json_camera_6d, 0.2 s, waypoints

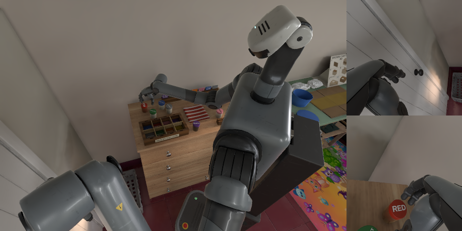R -184 -97 1225, -2 70 71, -93 -27 24, 63, tips 17 7 123, 27 86 124, 6 86 124, -13 40 67. L -255 218 426, -2 70 72, 89 33 -30, 96, tips 17 13 122, 29 -106 123, 6 -107 125, -18 -107 121. Base. Camera 920, 2 -70 -72
{"right": {"position": [-0.184, -0.097, 1.225], "rotation": [-0.359, 0.660, -0.660, -0.933, -0.269, 0.239], "gripper": 0.063, "thumb": [0.017, 0.007, 0.123], "index": [0.027, 0.086, 0.124], "middle": [0.006, 0.086, 0.124], "ring": [-0.013, 0.040, 0.067]}, "left": {"position": [-0.255, 0.218, 0.426], "rotation": [0.446, -0.636, 0.630, 0.895, 0.334, -0.296], "gripper": 0.096, "thumb": [0.017, 0.013, 0.122], "index": [0.029, -0.106, 0.123], "middle": [0.006, -0.107, 0.125], "ring": [-0.018, -0.107, 0.121]}, "base": [0.000, 0.000, 0.000]}

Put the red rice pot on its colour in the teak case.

{"right": {"position": [-0.208, -0.100, 1.248], "rotation": [-0.441, 0.632, -0.637, -0.897, -0.328, 0.296], "gripper": 0.062, "thumb": [0.017, 0.007, 0.123], "index": [0.027, 0.086, 0.124], "middle": [0.006, 0.086, 0.124], "ring": [-0.013, 0.040, 0.067]}, "left": {"position": [-0.255, 0.218, 0.426], "rotation": [0.446, -0.636, 0.629, 0.895, 0.334, -0.296], "gripper": 0.096, "thumb": [0.017, 0.013, 0.122], "index": [0.029, -0.106, 0.123], "middle": [0.006, -0.107, 0.125], "ring": [-0.018, -0.107, 0.121]}, "base": [0.000, 0.000, 0.001]}
